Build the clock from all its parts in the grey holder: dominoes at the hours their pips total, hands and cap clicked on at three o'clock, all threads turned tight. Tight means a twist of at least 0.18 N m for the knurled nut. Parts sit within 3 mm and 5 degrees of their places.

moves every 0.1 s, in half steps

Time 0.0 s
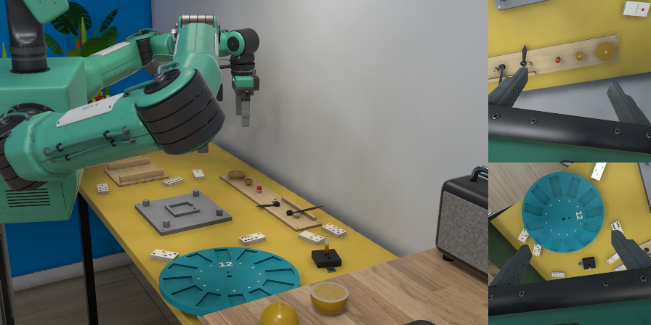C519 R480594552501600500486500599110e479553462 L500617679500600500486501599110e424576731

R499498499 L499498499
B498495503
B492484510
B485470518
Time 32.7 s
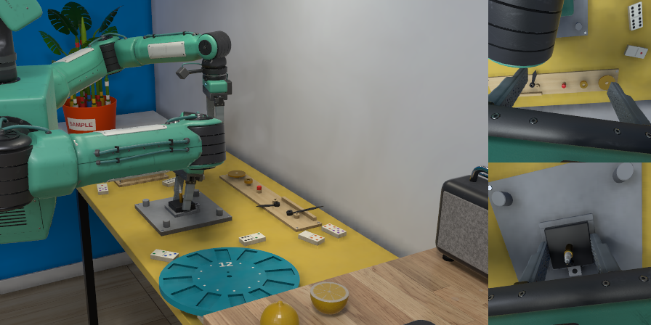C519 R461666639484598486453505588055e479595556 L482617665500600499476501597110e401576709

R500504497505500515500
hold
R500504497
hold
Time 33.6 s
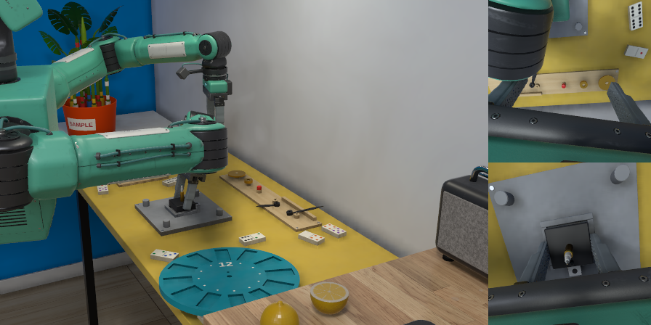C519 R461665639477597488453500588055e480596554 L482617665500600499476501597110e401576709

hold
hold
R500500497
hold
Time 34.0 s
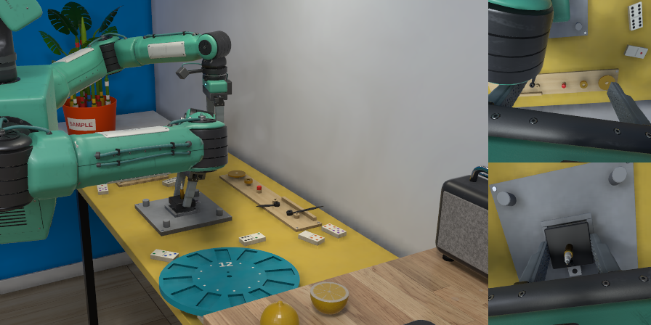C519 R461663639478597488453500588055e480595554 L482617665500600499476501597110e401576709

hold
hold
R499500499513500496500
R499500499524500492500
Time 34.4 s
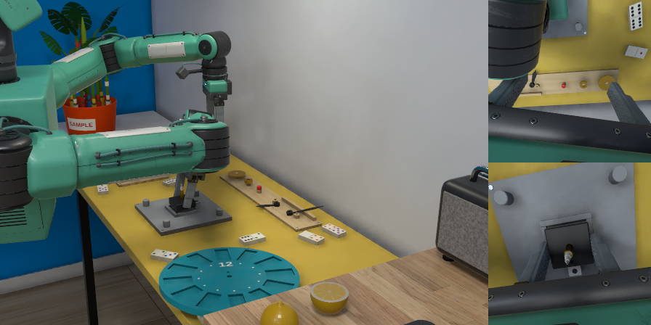C519 R461664639479597491453498588055e481595553 L482617665500600499476501597110e401576709

R499502499520500494500
R499504499
R497504494
R497502492
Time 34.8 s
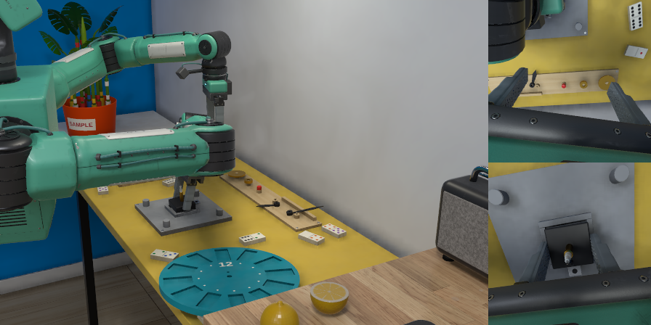C519 R461665639482598499453492588055e484595549 L482617665500600499476501597110e401576709

R497502492496500501500
R499502496492500503500
R500506497485500505500
R499506499482500505500
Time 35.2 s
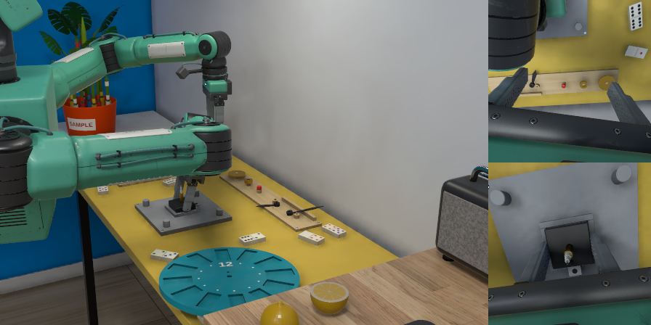C519 R461666639479597492453497588055e482596551 L482617665500600499476501597110e401576709

R499502499486502503500
hold
hold
R500498497500500500515
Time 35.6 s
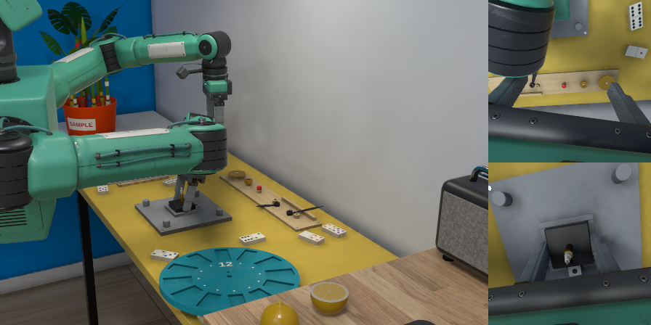C519 R461666639478597488453500588055e480597554 L482617665500600499476501597110e401576709

R500500497500500500500
hold
hold
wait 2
R500492500505500491500
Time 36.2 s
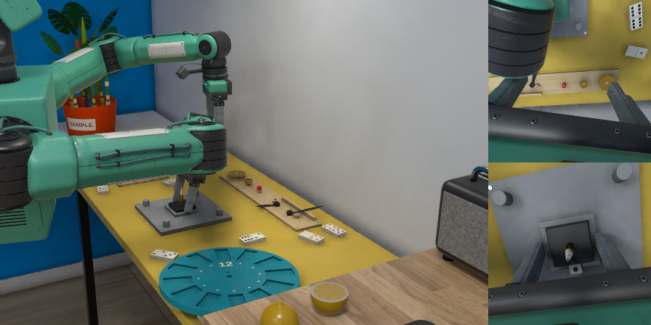C519 R461666639479597488453501588070e480597554 L482617665500600499476501597110e401576709

R503482500511500483500
R504468501515500476500
R504458501515500473500
R503456500510500481500
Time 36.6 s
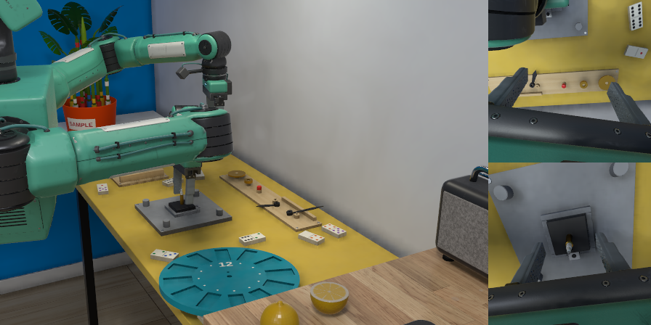C519 R462659639496600498453500588070e482589552 L482617665500600499476501597110e401576709

R501458499
R501454499
R504448496500502500496
R518456470499518499500
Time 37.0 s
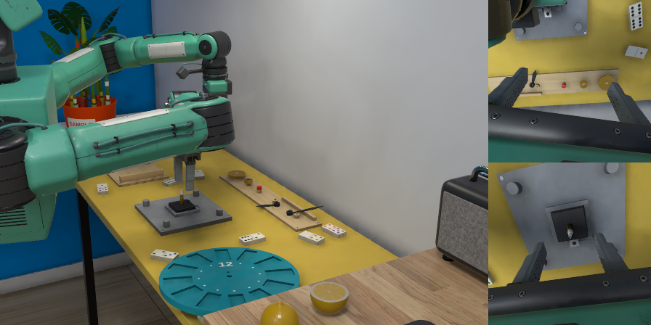C519 R464650639497600498455500589066e483583550 L482617665500600499476501597110e401576709

R534468441499538499494
R551482418499552499500
R558490408499556499496
R559496404496558499500
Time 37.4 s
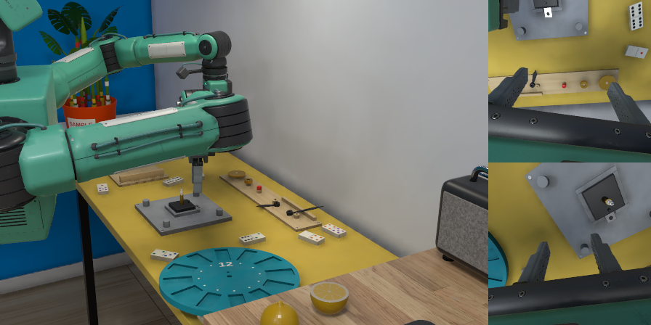C519 R475647622498600498491502600056e492578535 L482617665500600499476501597110e401576709

R558498405496558499495 L497498494500502500493
R558498405496558499500e528484413 L494494475500512500500
R559498404496558499495 L488490449503526500489
R559498404496558499500 L483492420504540499500
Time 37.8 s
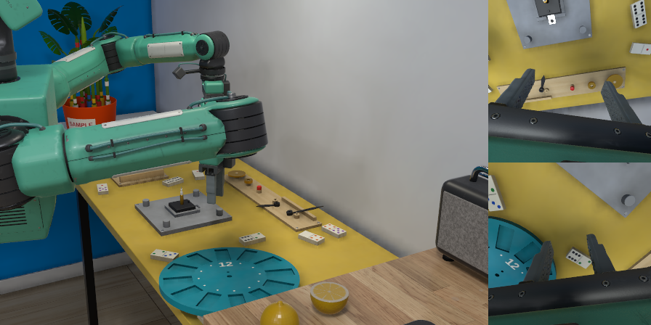C519 R487647602498600497534504594046e498575516 L480616658500600501488499599092e403576709

R556500404496558499495 L480496400504548499488
R558498405494558500500 L477498392503552500500e553488476
R558498405496558501496 L477498392503552500488e556484473
R559498404496558501500 L477496392503552497500
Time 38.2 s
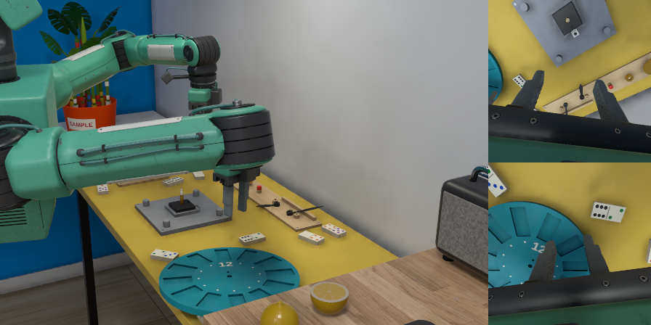C519 R499647581496600495570507571037e500573496 L476616636502600503526496596068e413573704

R559498404497558500495 L477496392503552497489
R558498405497558500500 L477498392501552499500
R556498407496558501495e490494424 L478498390501554499488
R558498405494558503500 L478498390503554497500
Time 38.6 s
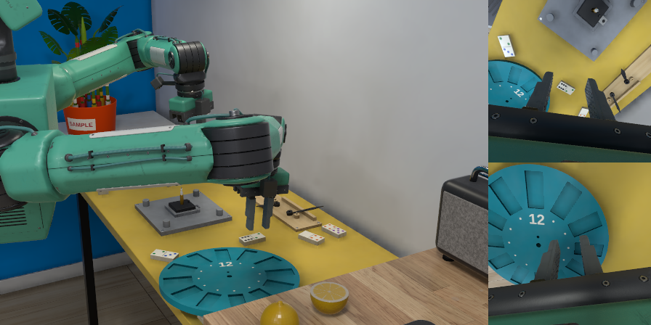C519 R512647562492600495593509534027e499572477 L471616613505600504562494579045e427571696

R558498408496558501497 L478500393503552497491e574488441
R556508407496558501500 L478510393501554496500e571492438
R553518410497558503500 L478524396501556496496e569502434
R549534420497558503500 L480546406500556497500
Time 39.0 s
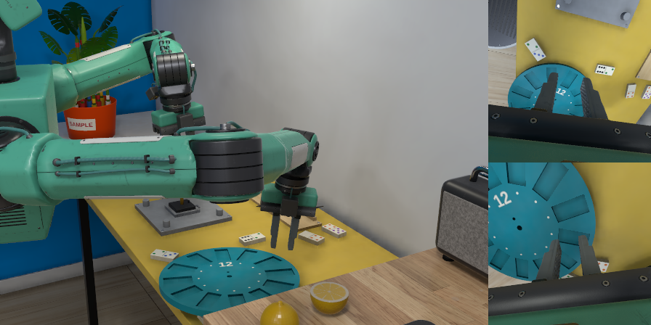C519 R524649542489599497599511492024e495573462 L467620590510599503587490548032e443569682

R544544431499552501500 L484566418499556496497
R532540450499540501500 L484580430499554496500
R519530466499528501500 L483584434499552496500
R510514484500514500500 L483584434499552496500
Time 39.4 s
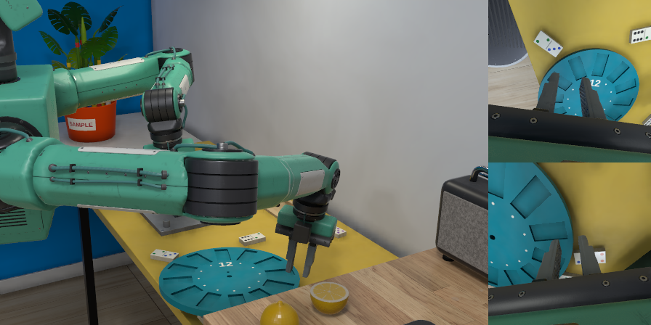C519 R530658532487599500593513465024e493578455 L464637575512599498599488510029e454579670

R501504496 L483584437499552496496e533550454
L485582438499552496500
R497498503499500499500 L485576441497548497500
L488562452497538497500
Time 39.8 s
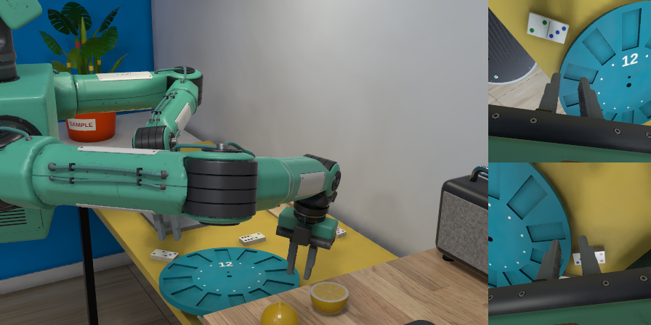C519 R530658532487599500593512464024e493578455 L461654562513599492596486474025e460589659

L491542466497526497500
L494520483499514499500
hold
hold
